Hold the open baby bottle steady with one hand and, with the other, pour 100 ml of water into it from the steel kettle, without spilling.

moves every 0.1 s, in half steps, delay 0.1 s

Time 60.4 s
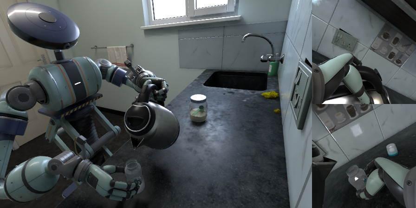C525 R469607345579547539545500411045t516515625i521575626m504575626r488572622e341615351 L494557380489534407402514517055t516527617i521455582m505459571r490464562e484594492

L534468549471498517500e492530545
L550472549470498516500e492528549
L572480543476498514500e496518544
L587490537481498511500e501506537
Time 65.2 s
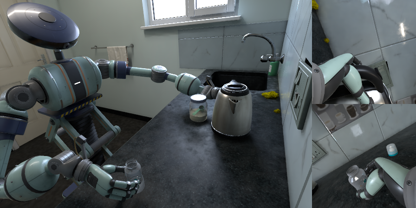C525 R468607345579547539545500411045t515515625i521575626m504575626r488572622e341615351 L586578427495467406401491508056t517527616i522455581m506459570r490464562e494571515

Lm500499507r499500507
Lt503500500i500495507m500498507r498499507
Lt504498501i500495506m500497507r498499507
Lt503497502i500494506m500497507r499498507
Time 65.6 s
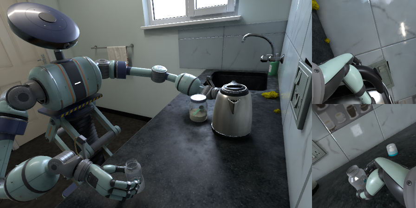C525 R469607345579547539545500411045t515515625i521575626m504575626r488572622e341615351 L586579427495468405401491508062t521531614i522450590m506457580r488463571e494571515

Li500494506m500496507r500498507
Li500493506m499496507r501497507
Lt503500500i500493505m499495507r501497507
Li499493505m500495507r500496507
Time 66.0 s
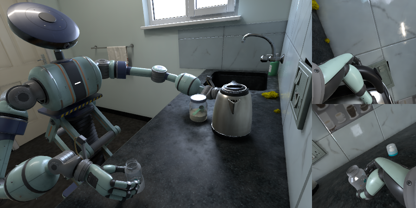C525 R469607345579547539545500411045t515515625i521575626m504575626r488572622e341615351 L586579427495468405401491508067t524528616i522441598m505451590r489460581e494571515

Lt504500499i499492505m500494507r500496507
Lt504500499i499492504m501494507r500495507
Lt502500499i499491504m500493507r500495507
Lt497500500i500491504m500493506r500494507
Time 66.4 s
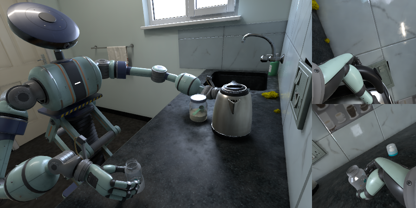C525 R469607345579547539545500411045t515515625i521575626m504575626r488572622e341615351 L586579427495468405401491508075t529528615i521432603m505445598r488455589e494571515

Li500491503m500492506r500494507
Lt495500501i500492503m500492506r500493506
Lt496500501i500494502m500491505r500493506
Lt498500500i500495502m499491505r500492506
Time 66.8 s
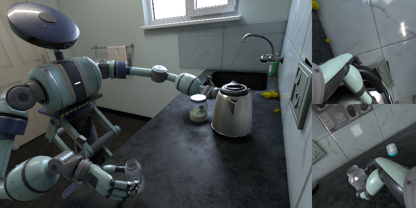C525 R469607345579547539545500411045t515515625i521575626m504575626r488572622e341615351 L586579427495468405401491508085t524528616i521421608m505435606r488447598e494571515

Lt503500500i500496502m499490504r500492505
Lt504501499i500497502m500490504r500491505
Lt501500500i500498502m500490503r500491505
Lt504500499i500498502m500489503r500491504
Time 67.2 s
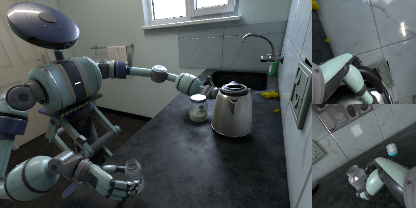C525 R469607345579547539545500411045t515515625i521575626m504575626r488572622e341615351 L586579427495468405401491508094t526528616i521416611m505423612r489437605e494571515

Lt504500500i500497502m500489502r500490504
Rt500499500i500502500m500502500r500503501 L488506500t503499500i500497502m500489502r500490503
Rt500488501i500513502m500514502r500517502 L489506502t502499501i500497502m500489501r500489503
Rt500478500i500525500m500525501r500528501 L491504505t504499500i500497502m500492501r499489502
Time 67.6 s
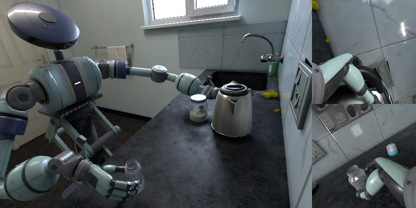C525 R469607345579547539545500411048t515514625i521576626m504577626r488574622e341615351 L586579427495468405401491508096t530527616i521413613m505409615r489424610e494571515

Rt500476498i500526498m500523500r500527499 L493508511498500501500t499500500i500497502m500494501r499490502
R495496499i500517497m500517498r500518498 L497506518t496501500i500499502m500496502r499493502
R490494499 L497500523t494500500i500502503m500498502r500495502
R483490494r500503499 L500492528500498500500m500498502r500496502
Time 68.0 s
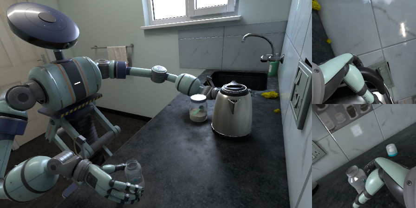C525 R468606345579547539545500411096t515489623i521605625m504604626r488605622e340615351 L586579429495467406401491508096t529525618i521410616m504400617r487412613e493572514

R473484490 L501492532i501502502m500498502r500496502
R462478483 L503492536i501500502m500498502r500496501
R453472479e471474482 L505490539t498500500m500497502r500495501
R445464475e464466479 L505486544i500499502m500497501r500496501
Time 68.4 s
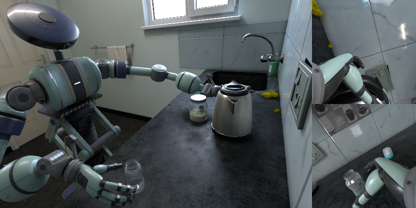C525 R461602341579547539545500411096t515488623i521604625m504606626r487607622e332609348 L589578437496467406401491508096t526526617i521411619m504397620r488406615e494570518

R440452473e461454474 L499478545t497500501i500498501m500496501r500496501
R445442475 L491466543t497500501i500497501m500496501r500496501
R456436482 L483456538t499501500i500496501m500496501r500496501
R468440486 L477446535t502503498m500496501r500496501
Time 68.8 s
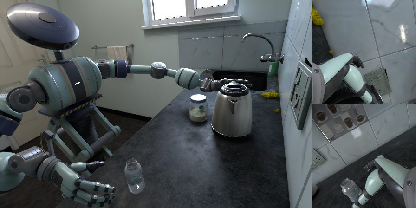C525 R451592336579547539545500411096t515488623i521604625m504606626r487607622e323601344 L589573445496467406401491508096t523522619i522409621m504393621r487401617e493568524

R476450491 L472442531t503504498i500497501m500496501r499496501
R483464494 L470440527i500497501m500496501r499496501
R488476496 L468438524i500496501m500496500r500496500
R492488498 L469442523i500496500m500496500r500496500
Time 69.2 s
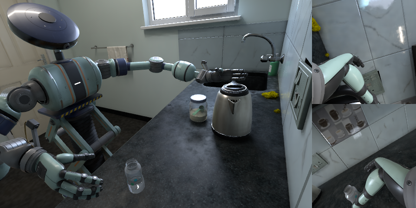C525 R447582334579547539545500411096t515488623i521604625m504606626r487607622e320593340 L584560451496467406401490507096t526525618i522404622m504387622r487396618e491562537

R494496501 L475452520i500496500m500496500r500496500
L480466514i500496500m500496500r500496500
L486478508i500496500m500496500r500496500e506486487
L491488505i500496500m500496500r500496500
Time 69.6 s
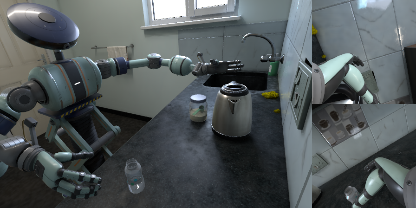C525 R447581334579547539545500411096t515488623i521604625m504606626r487607622e319592340 L580551454496467406401490507096t526525618i522399622m504382622r487391618e487557546

Li500496500m500496500r500496500
R496498500 Li500496500r500496500
Li500496499m500498500r500496499
Li500495499r499496499
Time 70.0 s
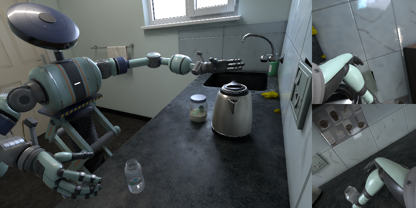C525 R447581334579547540545500411096t515488623i521604625m504606626r487607622e319592340 L580550455496467406401490508096t526525618i522393622m504377622r487385618e487556547

Lr499496499
Li500496499r500496499
L496500500i501496499
Li501496499r500499500
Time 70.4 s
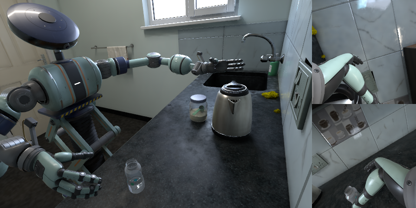C525 R447581334579547540545500411096t515488623i521604625m504606626r487607622e319592340 L580550455496467406401490508096t526526618i522388621m504376622r486380616e487556547

Li501496498
L496498500i500495498
hold
hold
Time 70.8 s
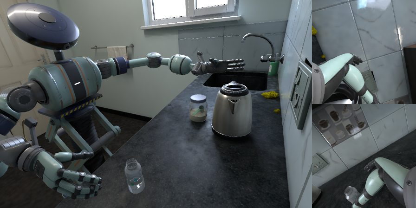C525 R447581334579547540545500411096t515488623i521604625m504606626r487607622e319592340 L580550454496467406401490508096t526526618i523381618m504376622r486379616e487556547

hold
hold
hold
hold
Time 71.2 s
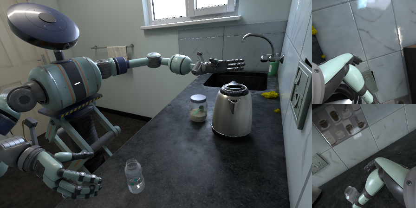C525 R447581334579547540545500411096t515488623i521604625m504606626r487607622e319592340 L580550454496467406401490508096t526526617i523380617m504376622r486379616e487556547

hold
hold
hold
hold
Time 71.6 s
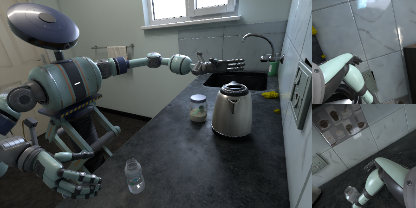C525 R447581334579547540545500411096t515488623i521604625m504606626r487607622e319592340 L580550454496467406401490508096t526526617i523380617m504376622r486379616e487556546

hold
hold
hold
hold
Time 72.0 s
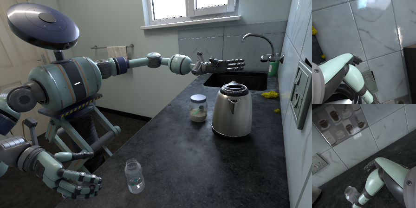C525 R447581334579547540545500411096t515488623i521604625m504606626r487607622e319592340 L580550454496467406401490508096t526526617i523380617m504376622r486379616e487556547

done
